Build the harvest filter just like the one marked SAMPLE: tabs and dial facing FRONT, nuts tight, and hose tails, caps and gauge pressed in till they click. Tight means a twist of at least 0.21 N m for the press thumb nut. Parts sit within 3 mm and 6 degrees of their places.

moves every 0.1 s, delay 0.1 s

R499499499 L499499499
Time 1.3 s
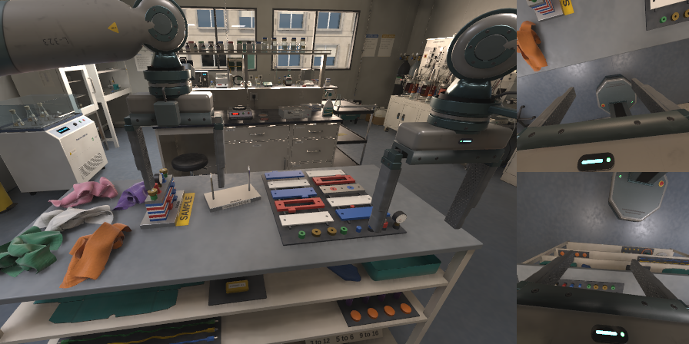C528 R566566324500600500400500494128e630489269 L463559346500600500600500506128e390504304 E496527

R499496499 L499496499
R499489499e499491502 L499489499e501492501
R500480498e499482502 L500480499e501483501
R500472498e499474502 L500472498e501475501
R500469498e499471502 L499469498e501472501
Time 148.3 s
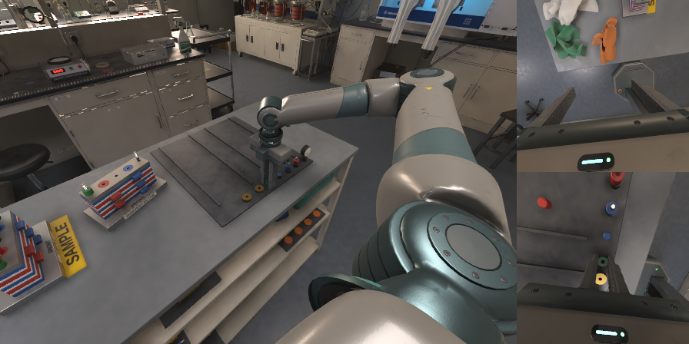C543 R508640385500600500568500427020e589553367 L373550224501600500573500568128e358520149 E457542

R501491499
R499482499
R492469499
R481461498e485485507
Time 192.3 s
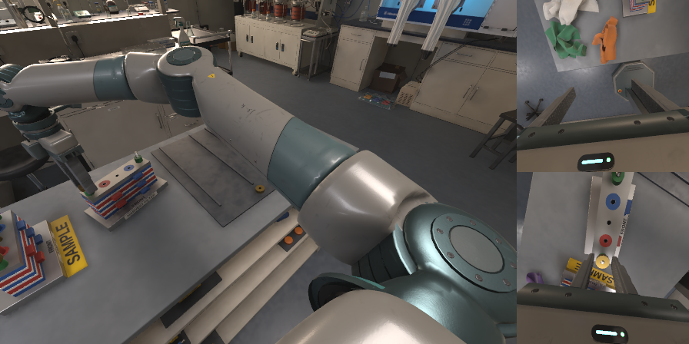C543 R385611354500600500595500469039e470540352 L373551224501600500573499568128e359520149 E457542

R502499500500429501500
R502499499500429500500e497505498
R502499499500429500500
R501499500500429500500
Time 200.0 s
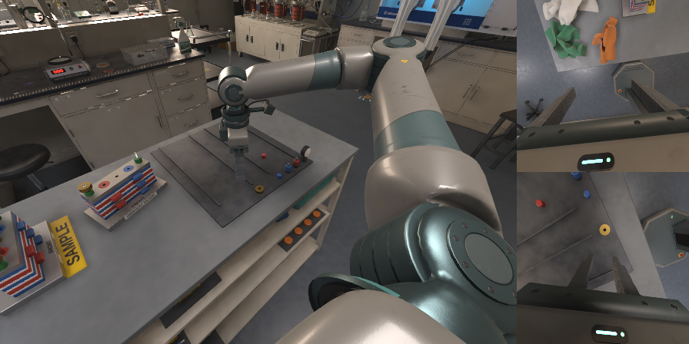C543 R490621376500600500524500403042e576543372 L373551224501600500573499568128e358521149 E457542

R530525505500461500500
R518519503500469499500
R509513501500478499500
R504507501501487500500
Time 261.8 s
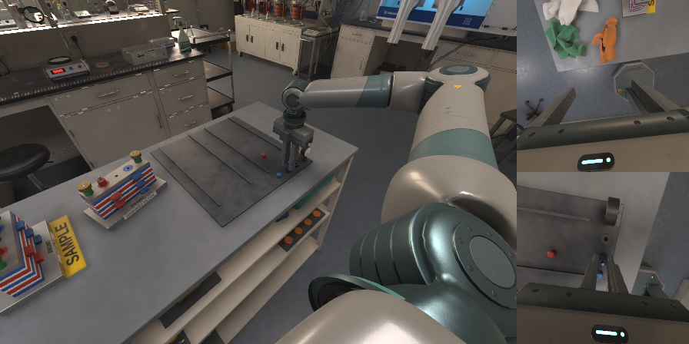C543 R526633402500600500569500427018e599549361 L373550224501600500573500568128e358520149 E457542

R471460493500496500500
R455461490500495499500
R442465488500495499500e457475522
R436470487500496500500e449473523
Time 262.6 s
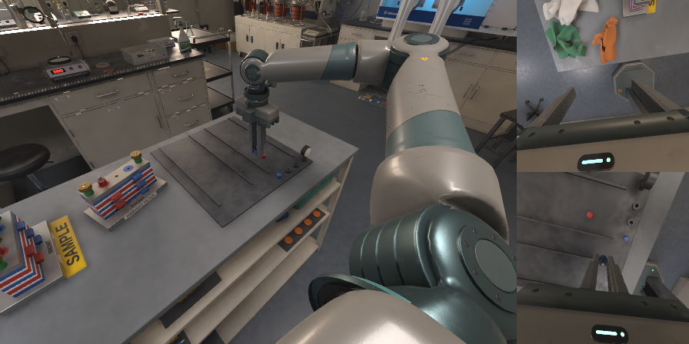C543 R493613396500600500575500434018e574536371 L373551224501600500573500568128e358521149 E457542

R430483485500497501500e434482513
R430484485500497500500e433483510
R430485485500497500500e432485507
R430486485500497501500e431488504
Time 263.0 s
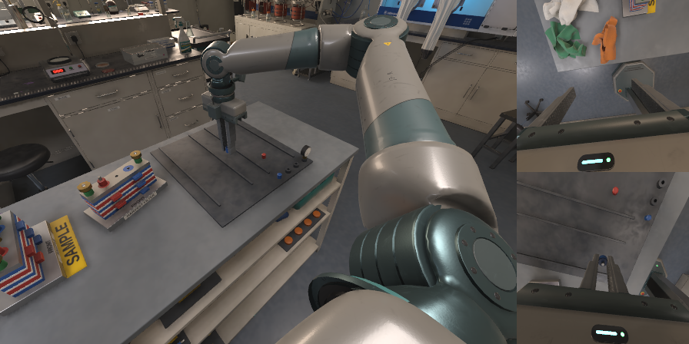C543 R470609392501600500577499436018e553530375 L373551224501600500573500568128e358521149 E457542

R430487485500497501500e432489500
R430488485500497501500e431491497
R430489485500497501500e430493494
R430489485501497501500
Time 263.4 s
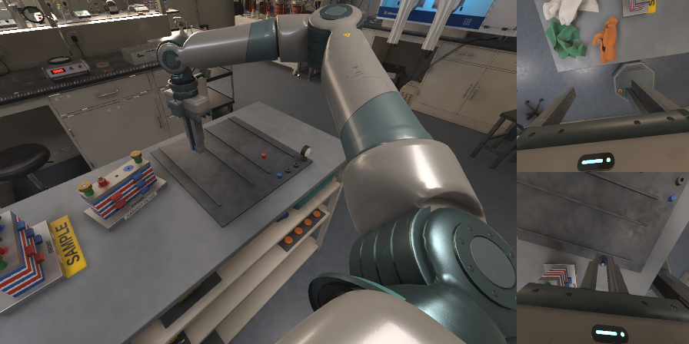C543 R448605387501600500579499439018e531527375 L373551224501600500573500568128e359521149 E457542

R430490485501496501500
R430491485501496501500
R430492485501496501500e427504480
R430493485500496501500e427504475
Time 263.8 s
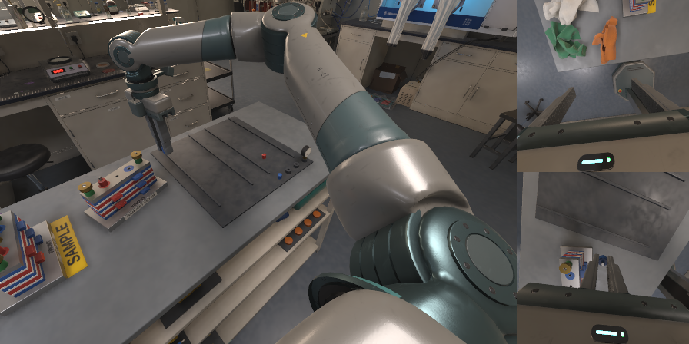C543 R425602383500600500581500442018e509527371 L373551224501600500573500568128e359521149 E457542

R431495485500496501500
R435497486501495501500
R449499489501495501500
R465502492501495501500
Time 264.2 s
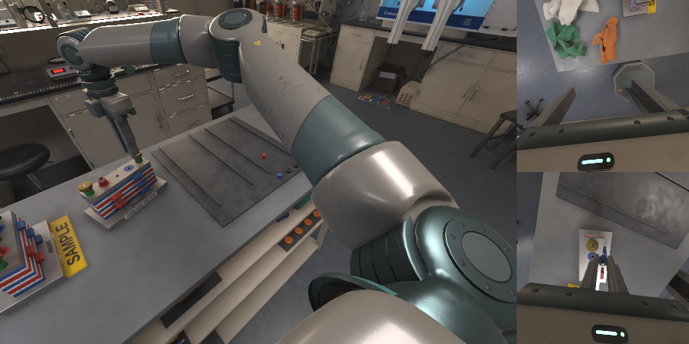C543 R404601379500600500584499446018e487529362 L373551224501600500573499568128e359521149 E457542

R482502497
hold
R499500500
hold
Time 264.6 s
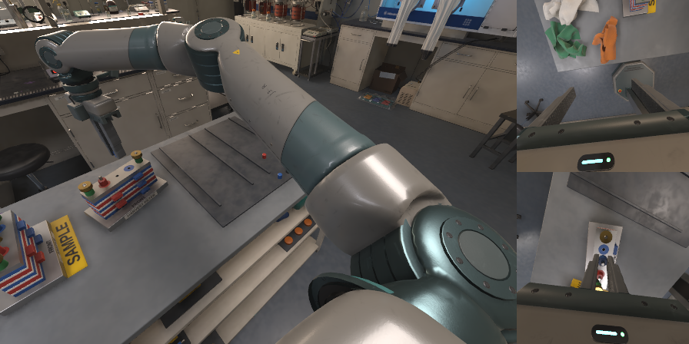C543 R399602378500600500586500449018e482531359 L373551224501600500573499568128e359520149 E457542

hold
hold
hold
R503499500
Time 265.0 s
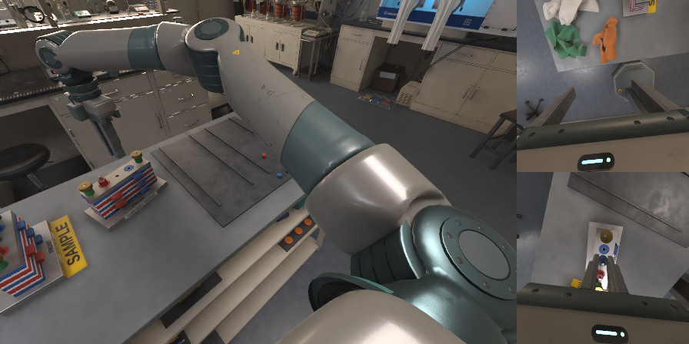C543 R399602378500600500586500449018e482531359 L373551224501600500573499568128e359521149 E457542

R503499501
hold
hold
hold
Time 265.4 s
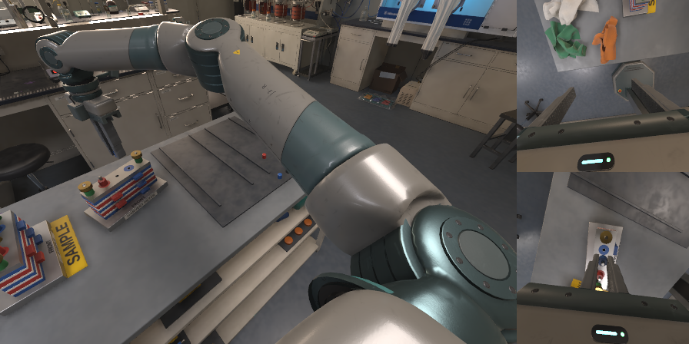C543 R399602378500600500586500449018e483531359 L373551224501600500573499568128e359520149 E457542

hold
R503501500
R504502502
R505504503
R505505504
R504509502
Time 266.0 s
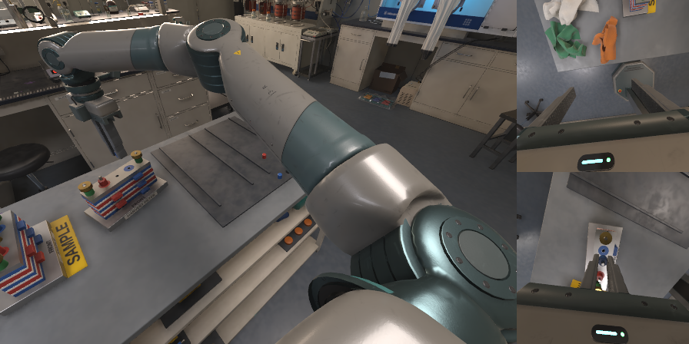C543 R399603379500600500586500449018e483531360 L373551224501600500573499568128e359520149 E457542

R503514501e497507500
R502520500
R502523500
R502523499
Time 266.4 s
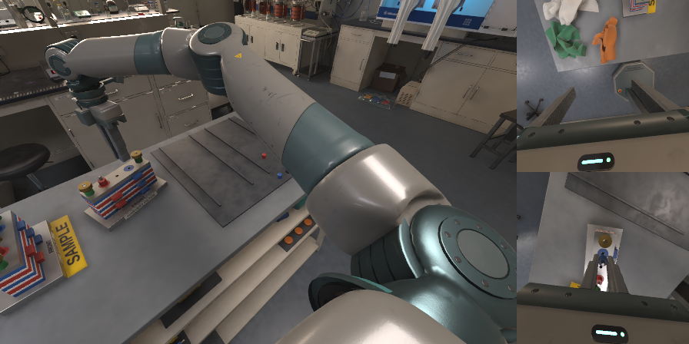C543 R400607379500600500586500449018e483534361 L373551224501600500573499568128e359521149 E457542

R502520500
R502518500
R502517500
R502516499
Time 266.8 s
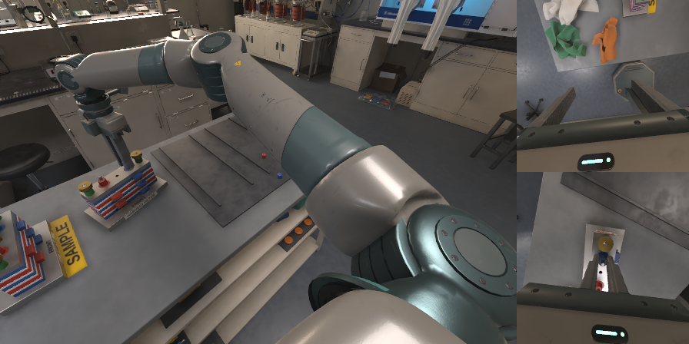C543 R400614379500600500586500449018e483537361 L373551224501600500573499568128e359520149 E457542

R502515499
R502516499
hold
R502516499
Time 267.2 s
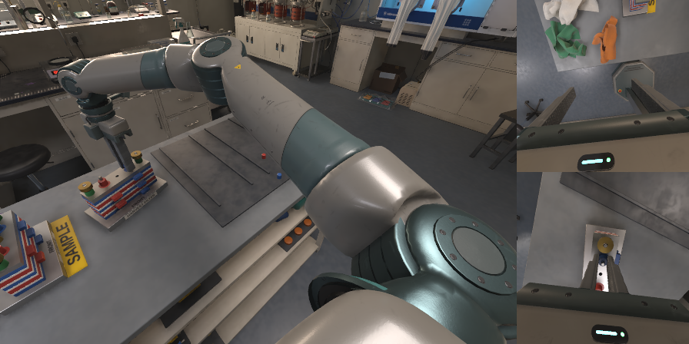C543 R399615380499600501586501449018e483538362 L373551224501600500573499568128e358521150 E457542

hold
hold
R502510499
R502505499
R502502499e497500499
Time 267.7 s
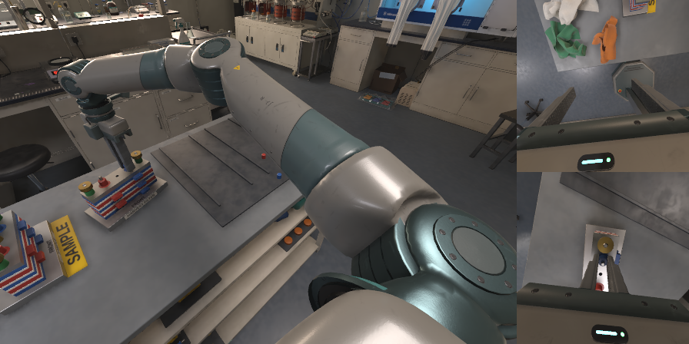C543 R399615380499600501586501449018e482538362 L373551224501600500573499568128e358521150 E457542

R502500499e498499499
R502498499e496497498
R502497499e497498498
Re497499498
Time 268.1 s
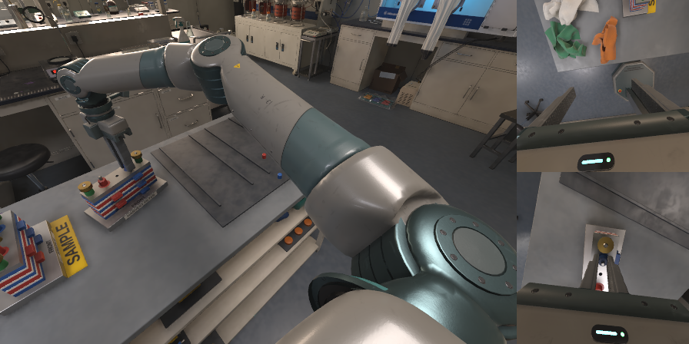C543 R400615379500600501586501449018e483537361 L373551224501600500573499568128e359520149 E457542

hold
hold
R502497499500500500514
hold
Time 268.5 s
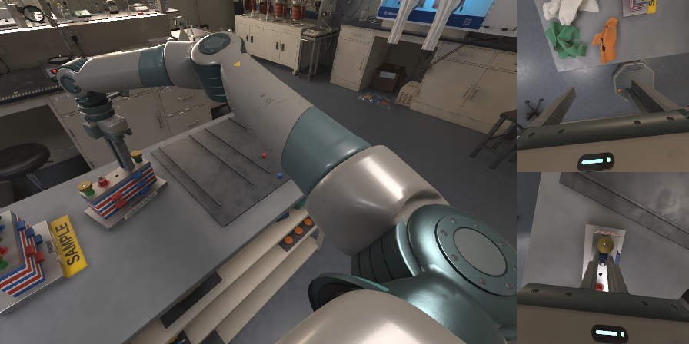C543 R400615379500600501586501449026e484536361 L373550224501600500573499568128e359520149 E457542

hold
hold
R501499500
R501491500
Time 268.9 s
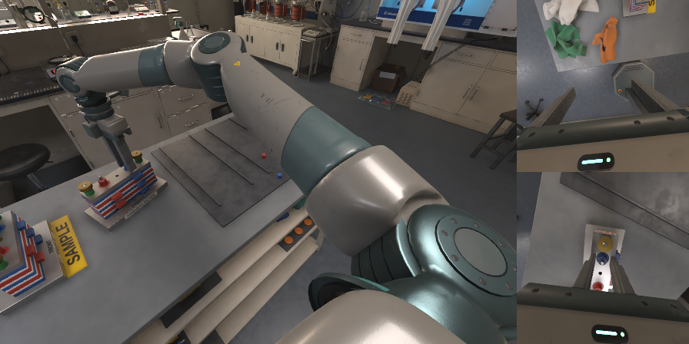C543 R400615379500600501586500449032e483536361 L373551224501600500573499568128e359520149 E457542

R502481500
R504469501500501500500
R508462502500502500500
R520463507500503500500
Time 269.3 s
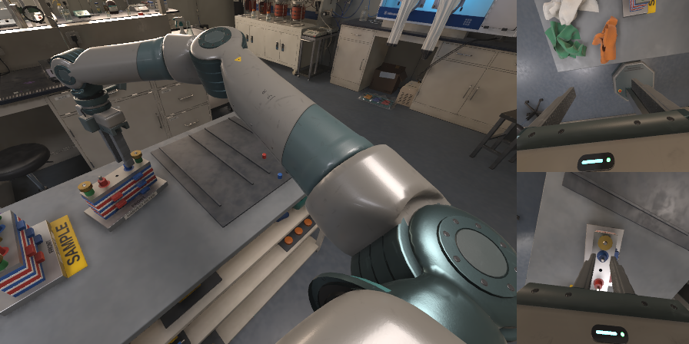C543 R401607380500600501586500448032e484533361 L373551224501600500573499568128e359520149 E457542

R534469514500505500500e529482512
R551479522500506500500e545484520
R563488526499506500500e556489524
R569496528499505500500e562496525
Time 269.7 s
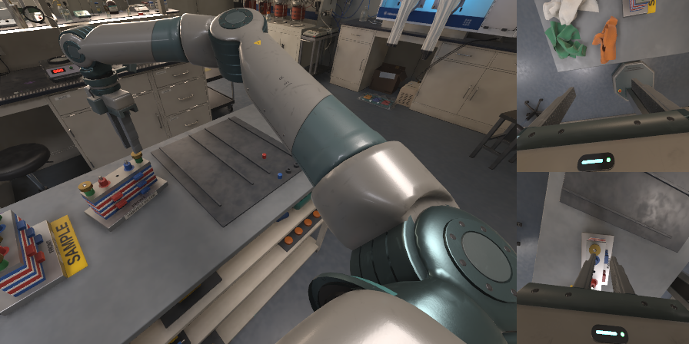C543 R413599385500600501582501443032e497527366 L373551224501600500573499568128e359520149 E457542

R571502529499504500500e563498522
R571506529500504500500
R571509528500504499500
R570511528499504499500
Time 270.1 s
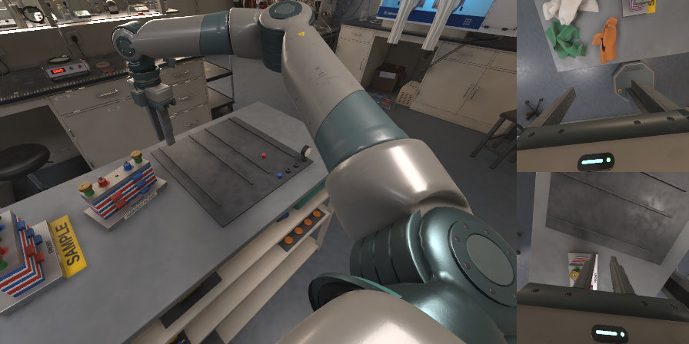C543 R436600394499600501580501440032e519526373 L373551224501600500573499568128e359521149 E457542

R570513528499503499500e558509510
R570516529499503500500
R570517528500503500500
R569519528500504500500
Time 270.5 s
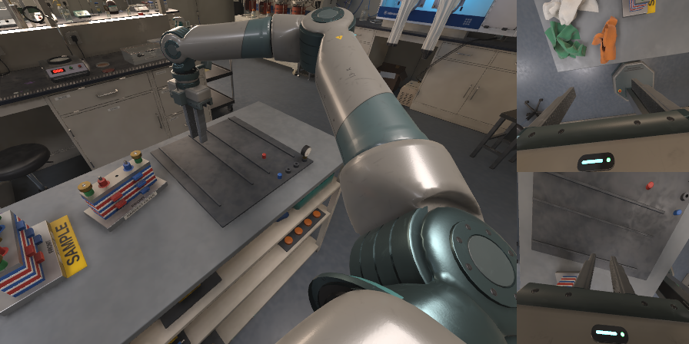C543 R457605403499600500577501437032e539529376 L373551224501600500573499568128e359521149 E457542

R569520528500504499500e551515501
R568522527500504499500e548515499
R567523527500504499500e546515497
R566526526500504500500e544517496
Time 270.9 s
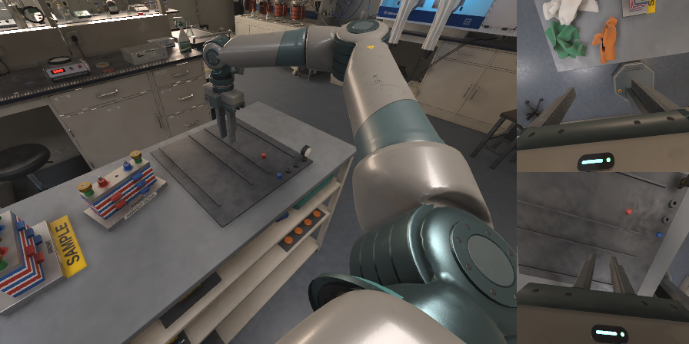C543 R479612412500600500575500433032e556535376 L373551224501600500573499568128e358521149 E457542

R565529526500504500500
R560533525500505500500
R553534522500505500500
R540532516500505500500
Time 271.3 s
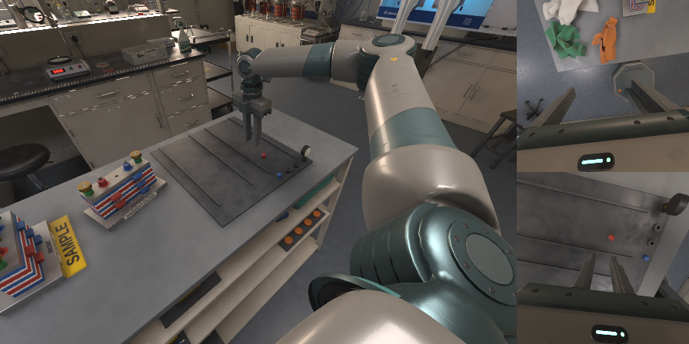C543 R498622421500600500571500430032e568541374 L373550224501600500573499568128e358521149 E457542

R526527510501504500500
R513517504
hold
hold
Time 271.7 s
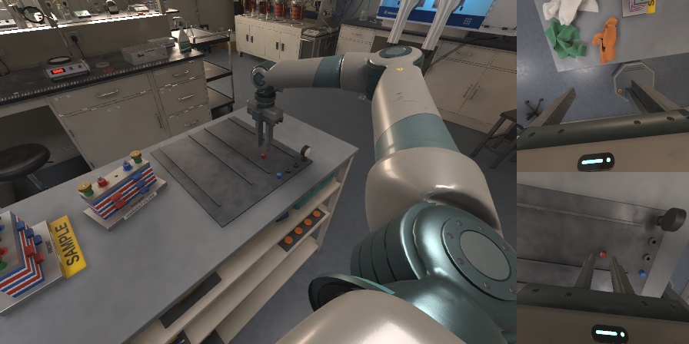C543 R505630423499600500569500427032e572544373 L373550224501600500573500568128e358521149 E457542

hold
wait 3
R499499498
hold
hold
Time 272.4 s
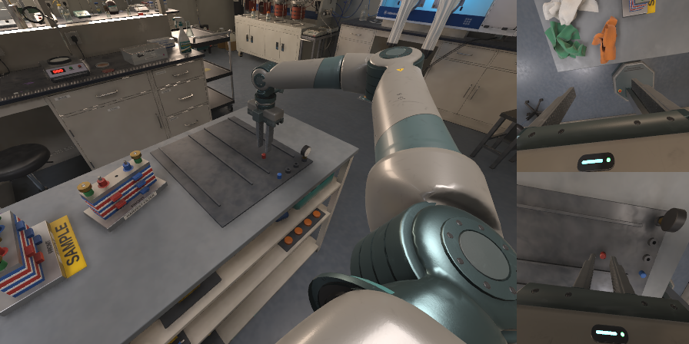C543 R505630423500600500569501427032e572544373 L373551224501600500573500568128e358521149 E457542

hold
hold
R501505499
R501511499
R501518499e494503502
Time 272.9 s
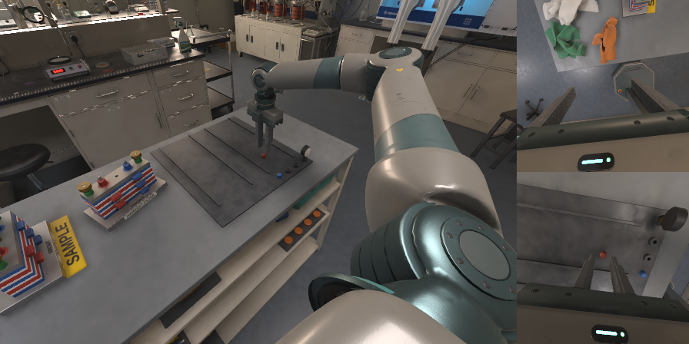C543 R505631423500600500569500427032e572545373 L373551224501600500573500568128e358521149 E457542

R501521499
R501521499
R501518499
hold
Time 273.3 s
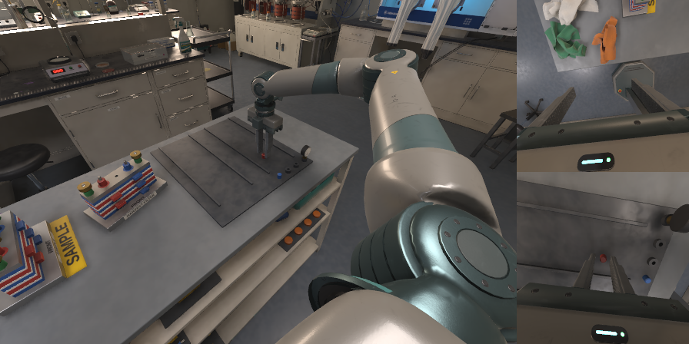C543 R505638423500600500569500427032e571546374 L373550224501600500573500568128e358521149 E457542

R501505499
R500501499
R500499499500501500474
hold
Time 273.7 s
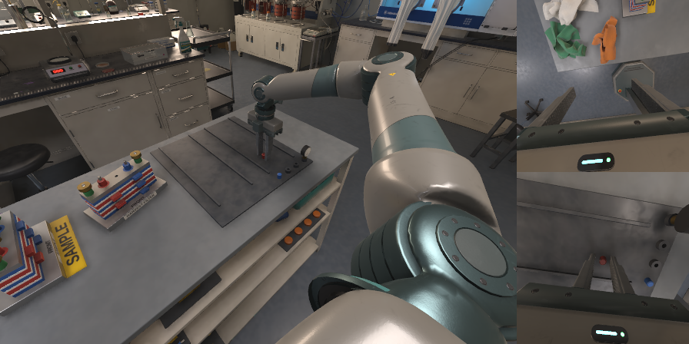C543 R505640423500600500568500427027e571547374 L373550224501600500573500568128e358520149 E457542

hold
hold
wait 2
R501491499
R499482498500499500500
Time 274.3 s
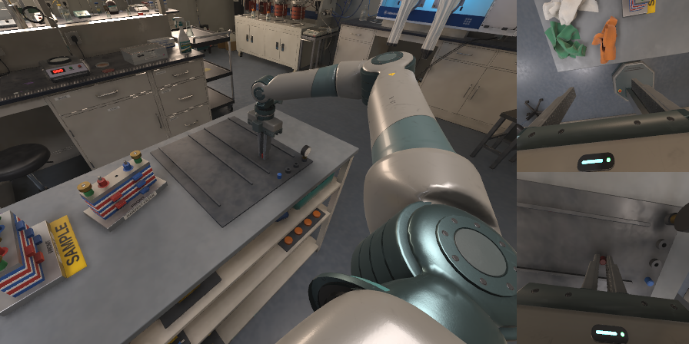C543 R505639423500600500568500427015e571547374 L373550224501600500573500568128e358521149 E457542

R493470495500498500500
R484463490500496500500
R469460482500495500500
R456460475500495500500e474480505
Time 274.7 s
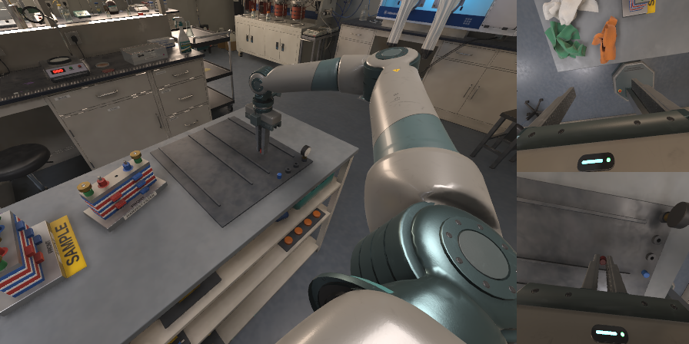C543 R501629421499600500570501429015e570544374 L373550224501600500573500568128e358520149 E457542

R447465469500496499500e465478506
R442468467500496500500
R440473465499496500500
R439475465499496500500
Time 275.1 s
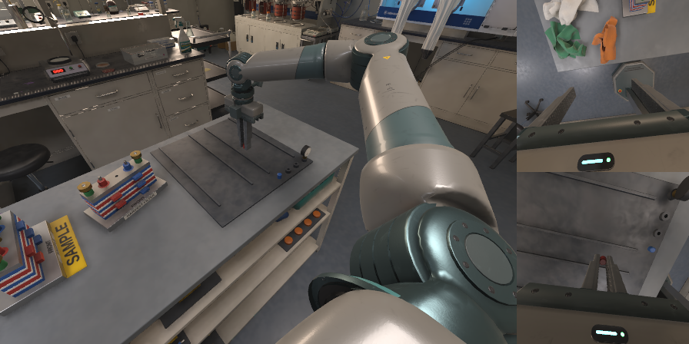C543 R483619411500600501574500432015e560537376 L373551224501600500573500568128e358521149 E457542

R438478465e449486504
R438480464500497500500e447484502
R437481464500497500500e446483499
R437482464500497501500
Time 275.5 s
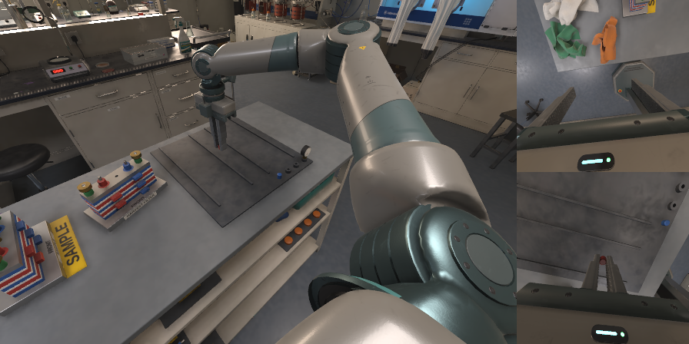C543 R463613400501600500576500435015e544532376 L373551224501600500573500568128e358521149 E457542

R437483464500497501500
R437484464500497501500
R437486464500497500500e439491490
R436487464500497500500e437491487
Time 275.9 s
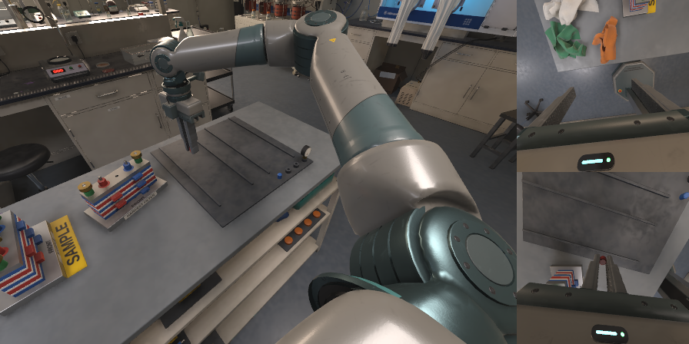C543 R442607389500600500578500437015e526529375 L373551224501600500573500568128e359521149 E457542

R436488464500497500500e436493484
R436488464500497501500e437496482
R437490464500496501500e438499479
R437491464500496501500e437500475
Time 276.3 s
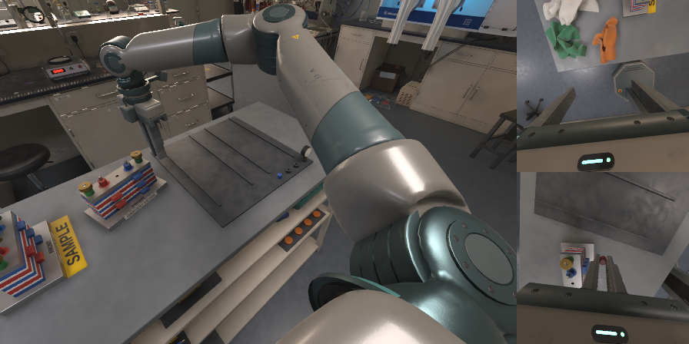C543 R422604378501600500580499440015e506527370 L373551224501600500573500568128e359521149 E457542

R437492464500496501500e436503472
R437493464501496501500e435504468
R438496465501496501500e437507465
R443499467501495501500e440509464
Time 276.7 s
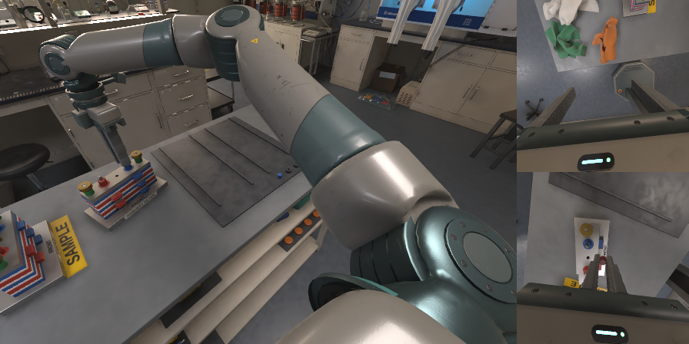C543 R401602367501600500583500444015e486527360 L373551224501600500573499568128e359521149 E457542

R456504474500495501500
R470506482500495501500
R485505491
R494503496
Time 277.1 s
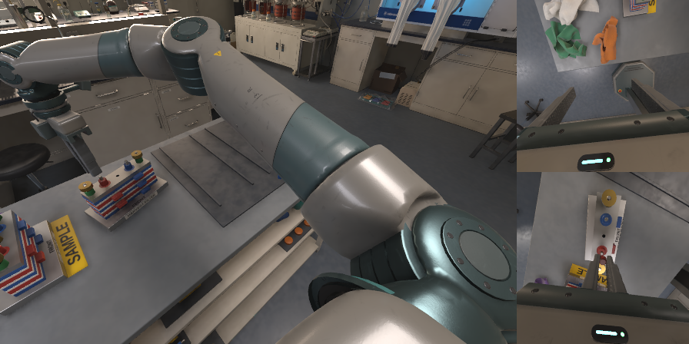C543 R389603360500600500586500448015e474530353 L373551224501600500573499568128e359520149 E457542

hold
hold
hold
hold
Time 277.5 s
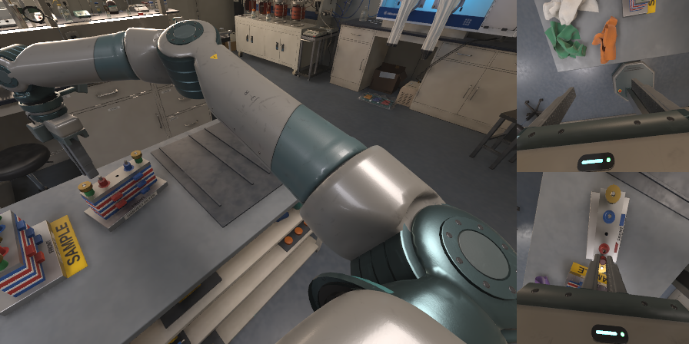C543 R388604360500600500586500449015e473530352 L373551224501600500573499568128e359520149 E457542

hold
R503499500
hold
R503499501
hold
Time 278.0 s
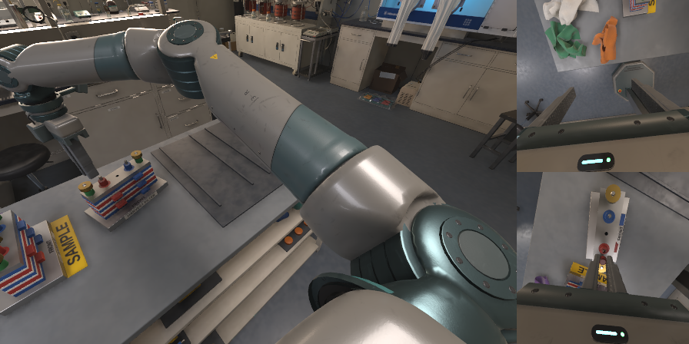C543 R388604360500600500586500449015e473530352 L373551224501600500573499568128e359520149 E457542

hold
R502499500
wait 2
R504500502
R505501504
R507502506
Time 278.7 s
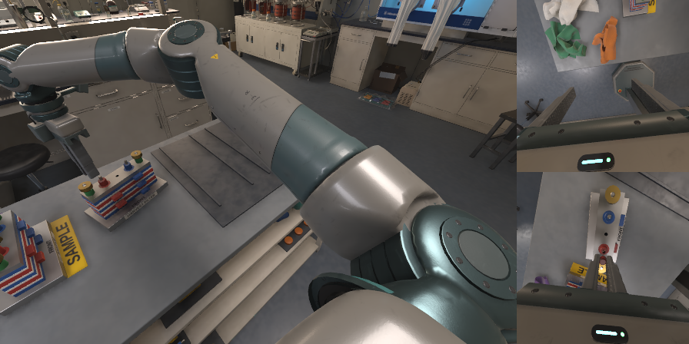C543 R388604360500600500586500449015e474531353 L373551224501600500573499568128e359520149 E457542

R507503507
R506504505
R504505503
R502505501
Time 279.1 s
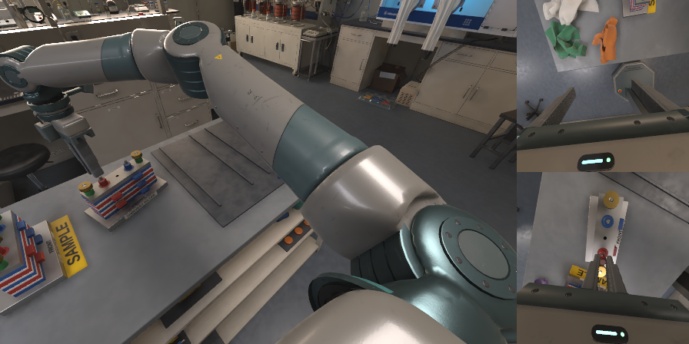C543 R390605362500600500586500449015e475531354 L373551224501600500573499568128e359520149 E457542

R502505500
R501506500
R502507499
R502509500
